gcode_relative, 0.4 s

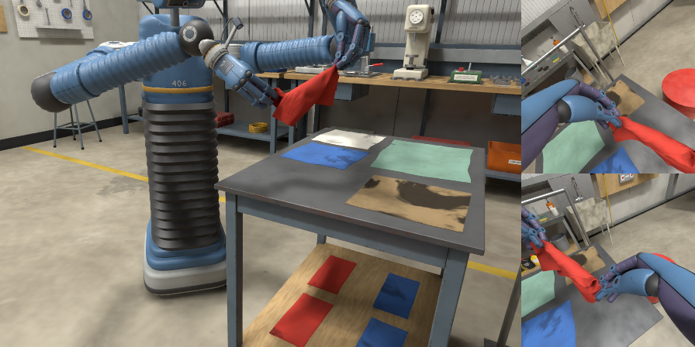R 848 191 1010, -10 78 -62, 98 -2 -19, 0, tips 15 34 144, 25 46 143, 6 46 143, -11 42 137. L 900 347 1097, 9 -24 -97, -82 -56 7, 0, tips 15 -33 144, 23 -48 142, 6 -47 143, -11 -42 138. Camera 1753 -79 1141, -91 25 -34, 26 97 2

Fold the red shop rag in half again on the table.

T1 G91 G1 X-9.1 Y-9.7 Z32.7 A-15.7 B-1.9 C4.3 S0.0
T2 G91 G1 X-6.6 Y8.4 Z-12.2 A-6.7 B-3.9 C-3.1 S0.0
